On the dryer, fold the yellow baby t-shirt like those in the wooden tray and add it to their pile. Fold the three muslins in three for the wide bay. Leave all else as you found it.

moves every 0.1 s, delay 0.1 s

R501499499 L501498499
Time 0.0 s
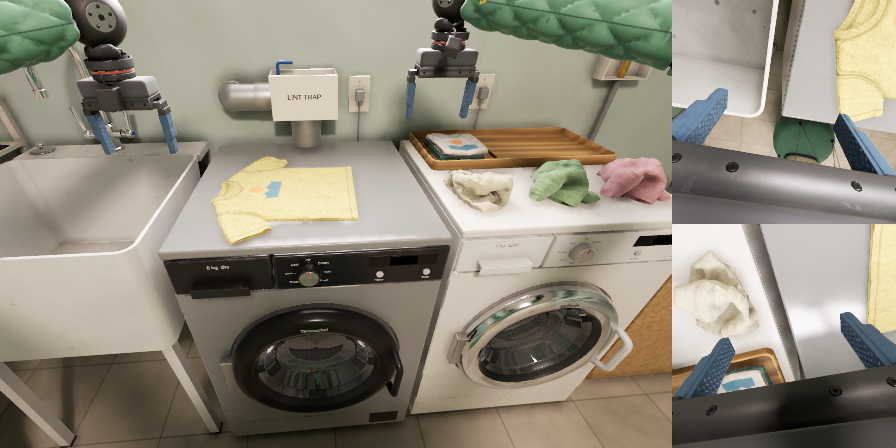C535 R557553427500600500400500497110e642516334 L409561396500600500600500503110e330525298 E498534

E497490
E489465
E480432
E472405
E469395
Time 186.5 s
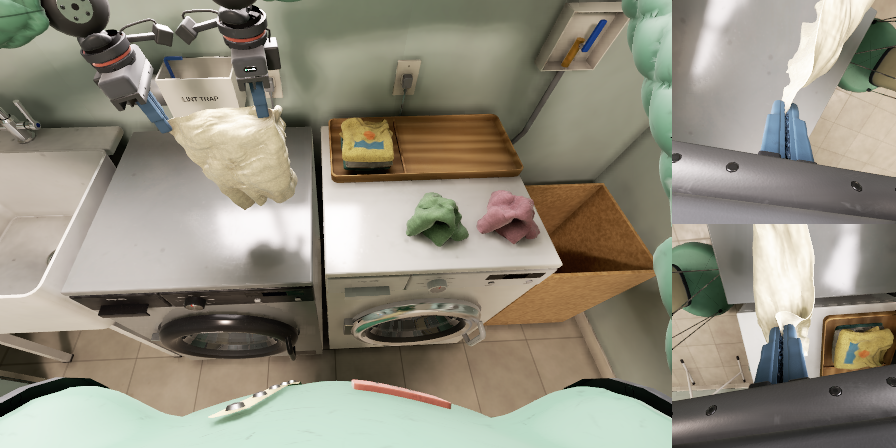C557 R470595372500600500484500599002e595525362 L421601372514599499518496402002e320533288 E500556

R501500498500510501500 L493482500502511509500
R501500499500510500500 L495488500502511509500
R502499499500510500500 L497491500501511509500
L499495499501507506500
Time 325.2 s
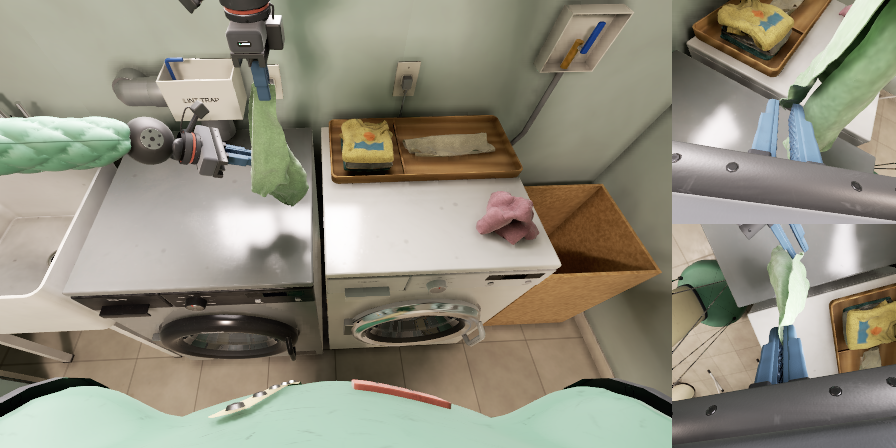C557 R472586373500600499501501600002e558450324 L458634383579553532537500407012e323554296 E500556

hold
L502499499500500501494
L502499499500500501494
L502498498500500500495
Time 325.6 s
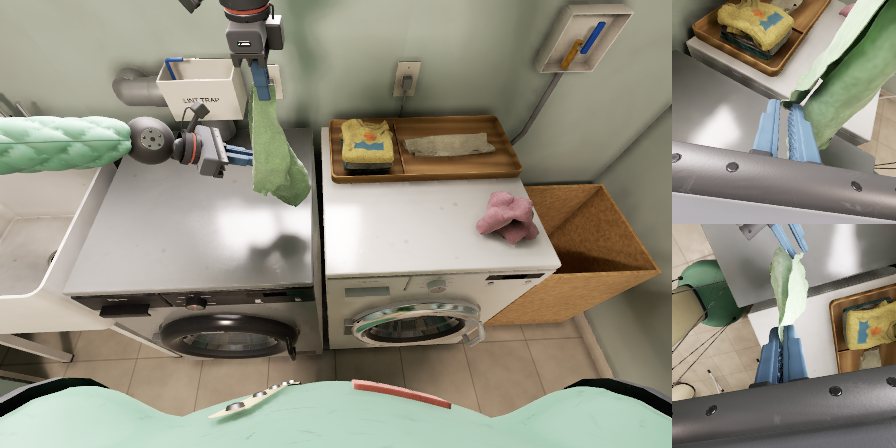C557 R472586373500600499501501600002e558450324 L458634384579553531537500407003e323553296 E500556

L502498498500500500495
hold
hold
hold
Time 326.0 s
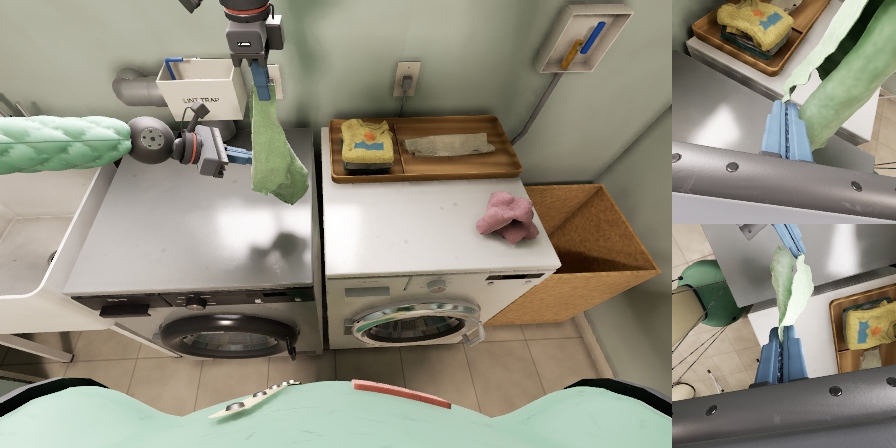C557 R472586373500600499501501600002e558450324 L458634383579553531537500407001e323554296 E500556

hold
hold
hold
hold
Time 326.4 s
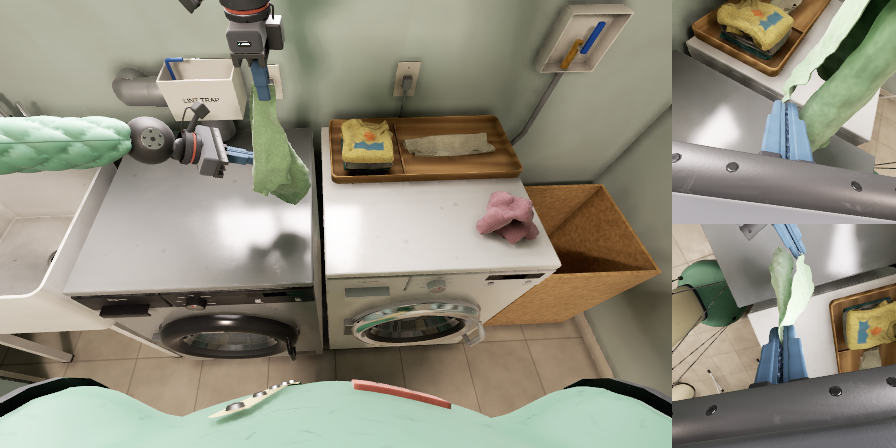C557 R472586373500600499501501600002e558450324 L458634383579553531537500407001e323553296 E500556

hold
hold
hold
hold
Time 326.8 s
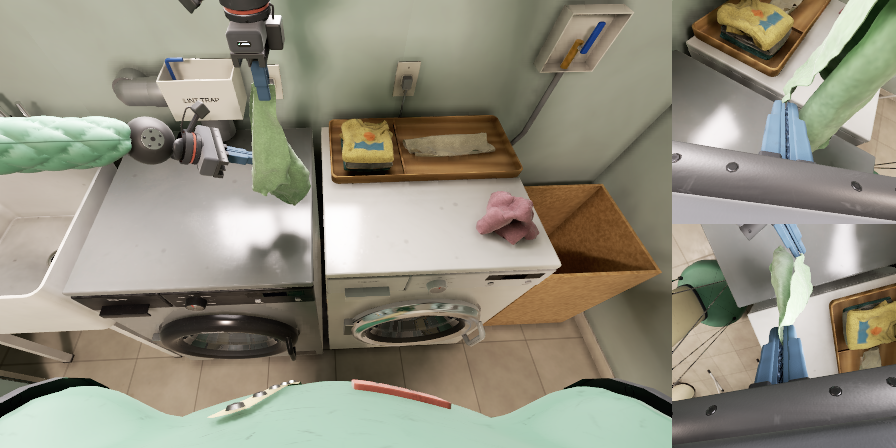C557 R472586373500600499501501600002e558450324 L458634383579553531537500407001e323554296 E500556

hold
hold
L501498497500501504500e503493507
L499498496499502507500e505484511
R502499499 L497496496498503509500e505485509
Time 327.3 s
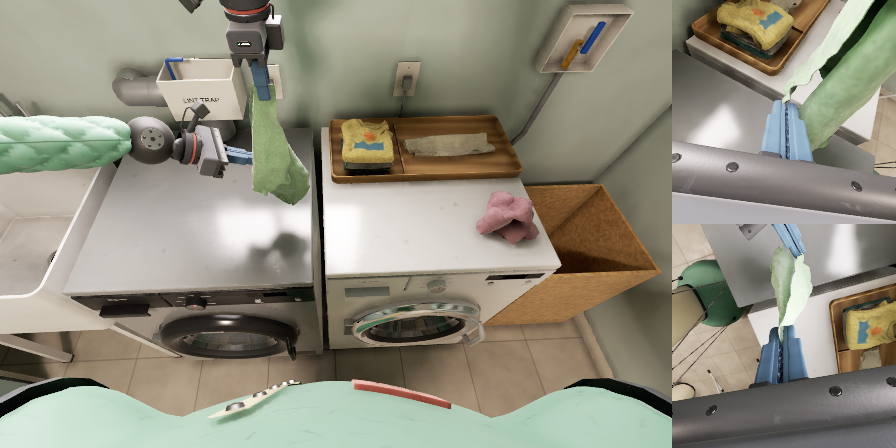C557 R472586373500600499501501600002e558449324 L458634383577556530536501407001e324549298 E500556

R502500499 L494496495498503509500e503492504
R501501498 L492495493498503509500e500494500
R500500498 L490492493498503509500e499495498
R500501499 L489492492498503510500e498495497
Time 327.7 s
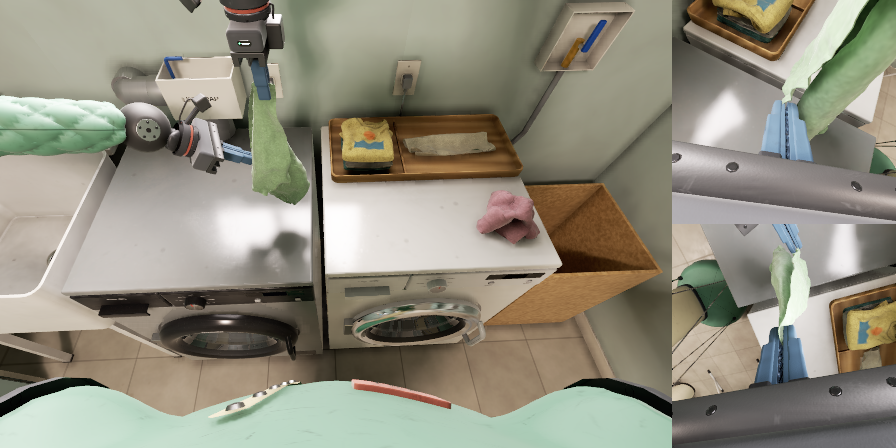C557 R472587373500600499501501600002e557449324 L454633381571565526532502405001e323544297 E500556

R501504498 L488493492498503510500e498494497
R502502499 L488490493499503509500
R502501499 L488489493499503509500
R502503499 L487490492498503510500
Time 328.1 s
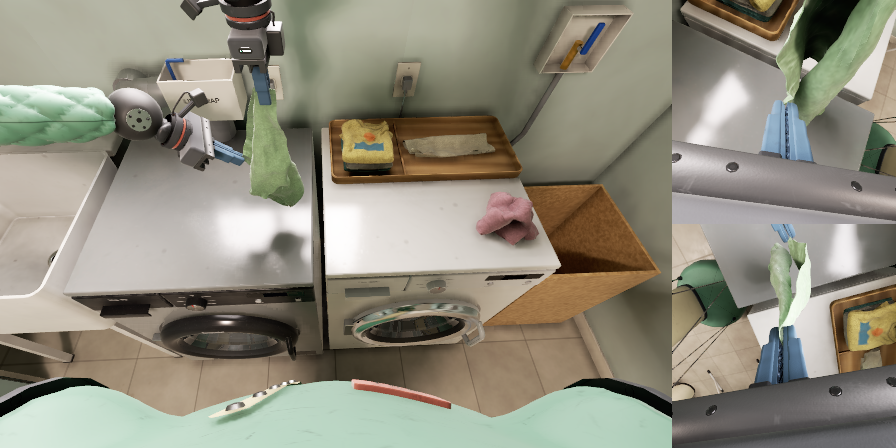C557 R472589373500600499501501600002e557451325 L448631379563575521527504404001e322541294 E500556

R501502499 L488489493498503509500
R501503499 L488489494498504509500e500498499
R501503498 L488489495498504509500e500504499
R501503498 L489487496498503509500
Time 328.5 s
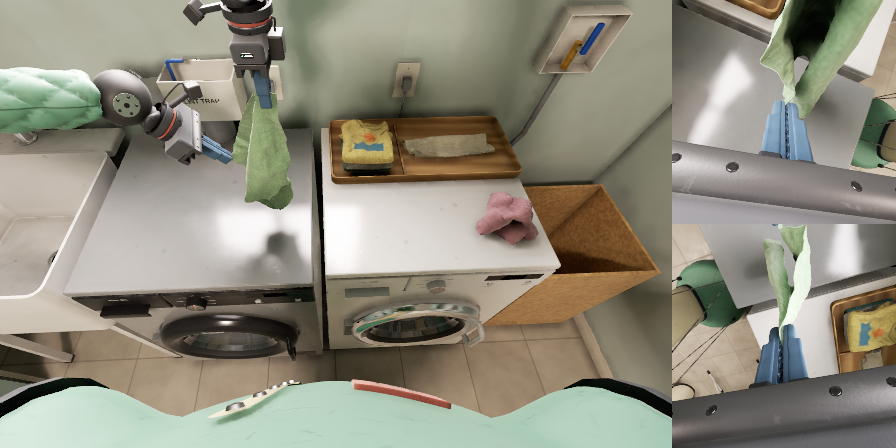C557 R472590373500600499501501600002e556452326 L443626377553583516522505403001e321539292 E500556

R501503499 L489485496498503510500
R501503499 L490482496498503510500
R502503499 L489480496498504510500
R502503498 L488479496498504509500
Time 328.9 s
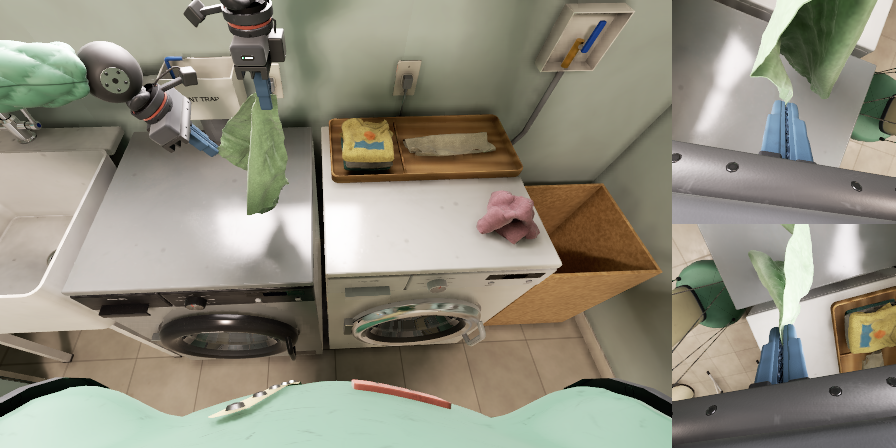C557 R472591373500600499501501600002e556452326 L438620376543589512518505402001e321536291 E500556

R501503498 L487477496498503510500
R501503498 L487476496498503510500
R501503499 L487475496498503510500e503487504
R502503499 L488475497498504510500e504485505
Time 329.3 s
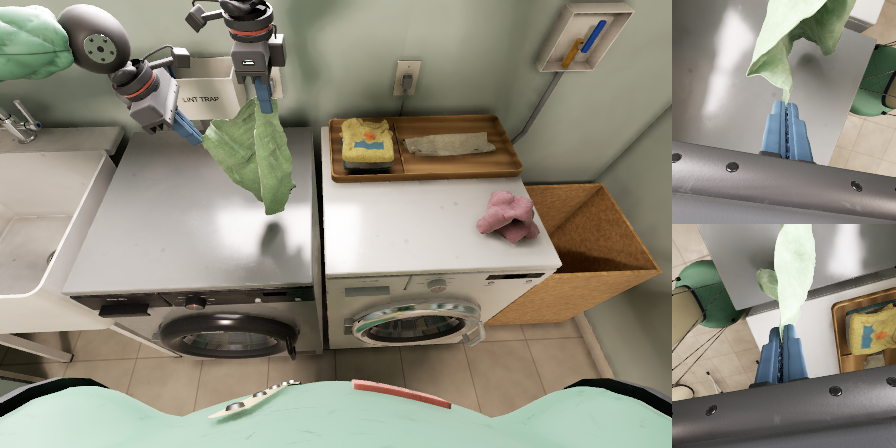C557 R472593373500600499501501600002e555452327 L432612375531595508512504401001e321531291 E500556

R501502499 L489476497498504509500e505486506
R502502499 L490479497498503509500e505489506
R501500499 L491479497498503510500e506487508
R501501498 L492482497498503510500
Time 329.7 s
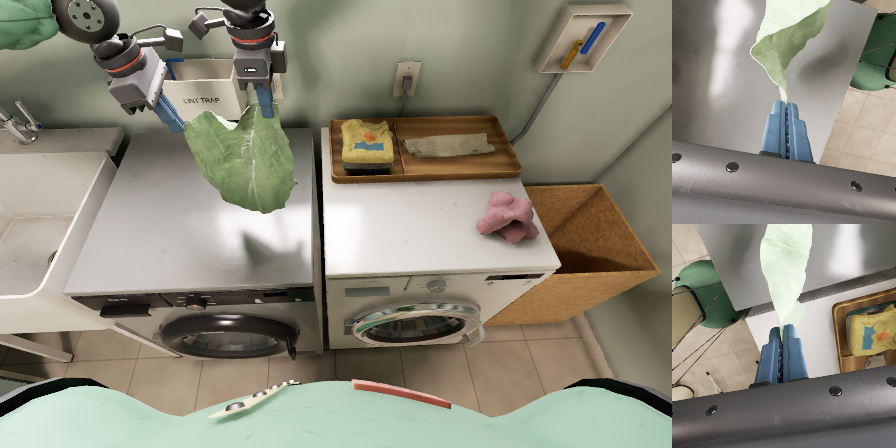C557 R472596373500600499501501600002e554454328 L426602374517598504506503400001e323525291 E500556

R501500498 L493485497498504510500
R502500499 L495489498498504510500
L497492498498503509500
R501499499 L499495498499502506500
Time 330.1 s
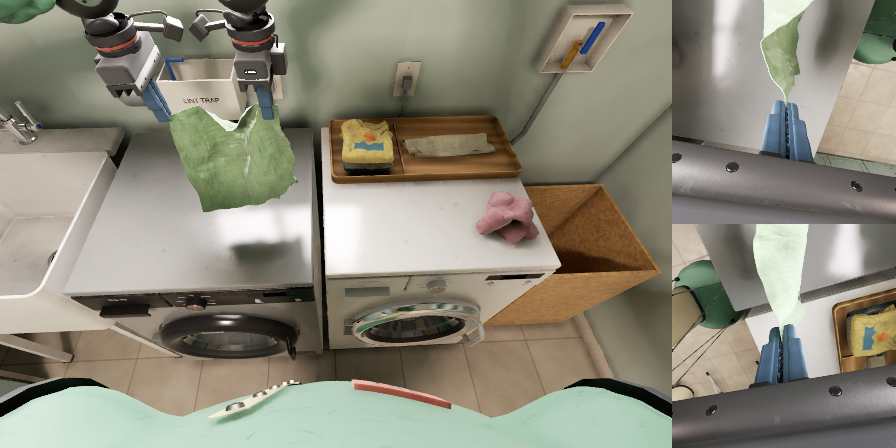C557 R472596373500600499501501600002e554454328 L423597373505600501501501400001e325521294 E500556

hold
hold
hold
hold
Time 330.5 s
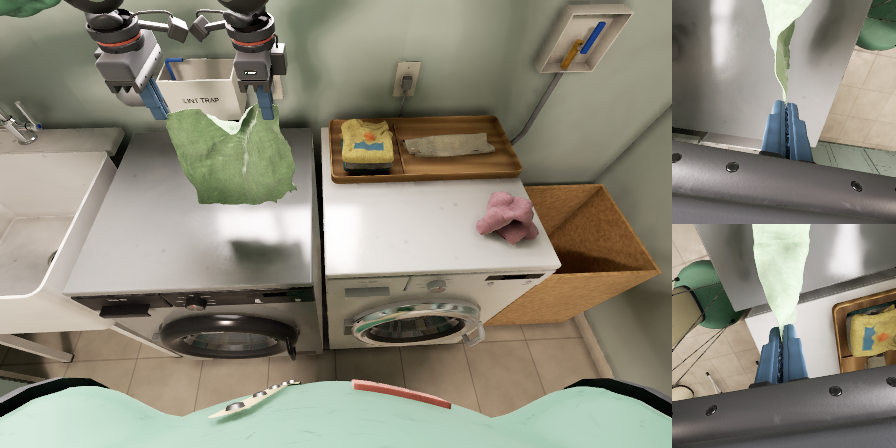C557 R472596373500600499501501600002e554454328 L423597373500600500500500400001e326520295 E500556

hold
hold
hold
hold
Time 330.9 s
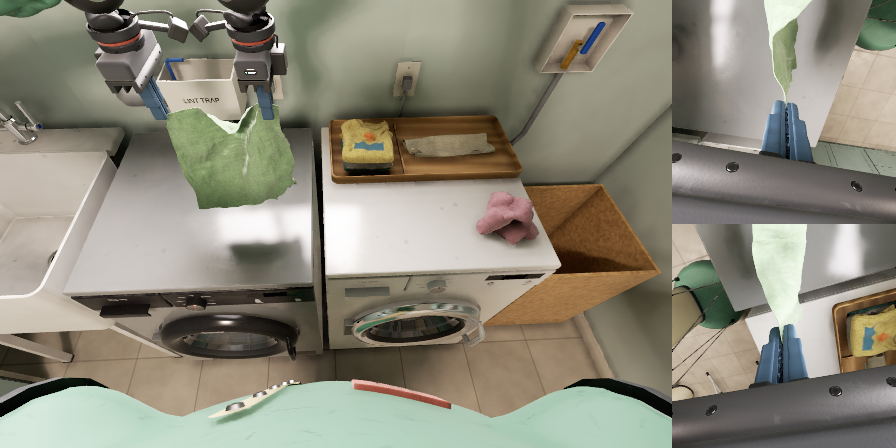C557 R472596373500600499501501600002e554454328 L423597373500600500500500400001e326520295 E500556

L501498499
hold
hold
hold
